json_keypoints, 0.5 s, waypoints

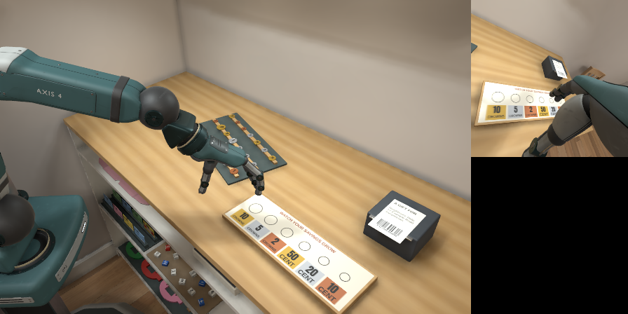R 564 14 182, 0 0 -100, 100 0 0, 96, tips 15 -12 123, 21 106 124, 4 106 125. Camera 605 -563 694, -3 80 -60, 100 0 -6
{"arm": {"points": [564.2, 14.4, 302.1, 506.2, 14.4, 182.1, 622.2, 14.3, 182.2], "thumb": [15.0, -12.0, 123.1], "index": [21.2, 105.6, 124.3], "middle": [4.0, 106.3, 125.3]}}

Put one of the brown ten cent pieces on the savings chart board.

{"arm": {"points": [564.2, 14.4, 302.1, 517.4, 14.4, 182.1, 611.1, 14.3, 182.2], "index": [15.7, 105.6, 124.2], "middle": [5.0, 45.3, 87.4]}}
